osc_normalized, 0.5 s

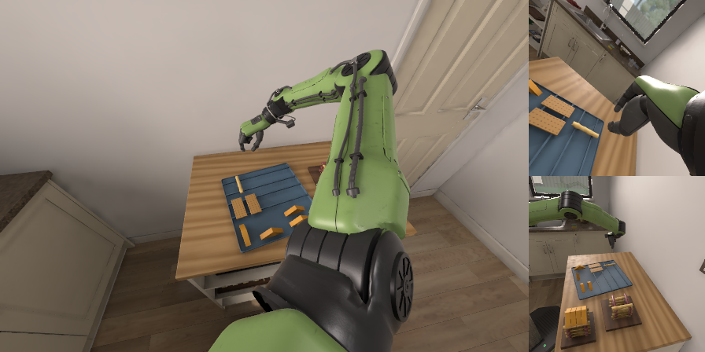R 491 -466 226, 19 11 -98, 56 80 20, 12, tips 15 28 124, 15 66 126, 6 44 74, -10 40 66. Base. Head -52 46. Camera 99 -64 651, 43 -55 -72, -79 -61 0

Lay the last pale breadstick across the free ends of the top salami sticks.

[0.242, 0.244, 0.072, -0.306, 0.074, 0.072, 0.73, 0.000, 0.000, 0.000, 0.000, 0.000, 0.000, 0.000, 0.000, 0.000, 0.000, 0.000, 0.000, 0.000, 0.000, 0.000, 0.000, 0.000]
